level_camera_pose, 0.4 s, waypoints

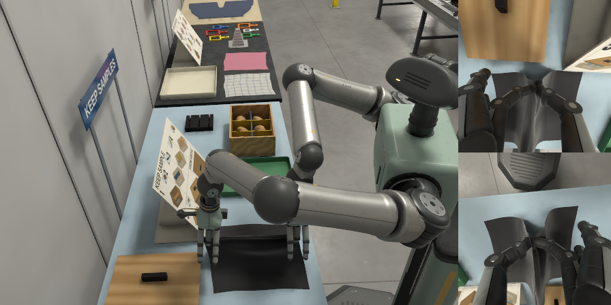R 154 941 794, -1 100 0, 1 0 -100, 0, tips 0 -12 143, 23 77 145, 0 5 143, -23 77 145. L -116 941 795, -11 99 1, 0 -1 100, 0, tips 0 9 143, 23 -78 145, 0 -8 143, -23 -87 141. Base. Camera 1052, -3 60 80, 100 5 0
R539735449499600500501500400000t500500500i500500500m500500500r500500500 L471735449489599501500499600000t500500500i500500500m500500500r500500500 B500500500

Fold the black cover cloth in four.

R539722439499600500501500400000t500526484i500501500m500467477r500501500 L471721440489599501500499600000t500475485m500534477r500498499
